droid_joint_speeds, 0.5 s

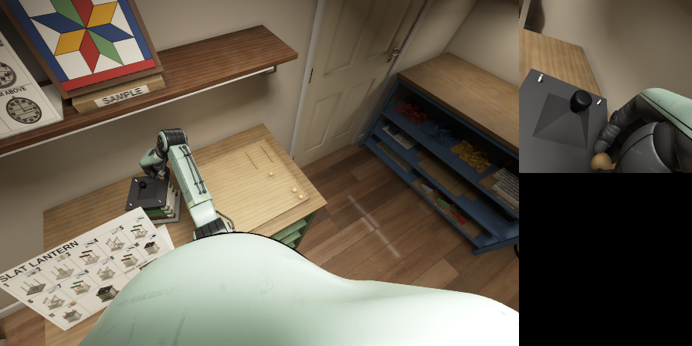R joints -9 28 82 26 -83 -44, 684 198 188, 0 0 -100, 56 83 0, 17, tips 19 38 148, 31 74 149, 8 74 150, -13 48 77. Torso joints 818. Base. Camera 98 -23 936, 52 -18 -83, -33 -95 0

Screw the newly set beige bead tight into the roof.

[-0.26, -0.20, 0.32, -0.89, 0.21, 1.48, 0.99, 0.001, 0.002, -0.001, -0.001, -0.002, 0.000, -0.001, -0.003, -0.002, 0.000, 0.001, -0.009, 0.000, 0.000, 0.000, 0.000]
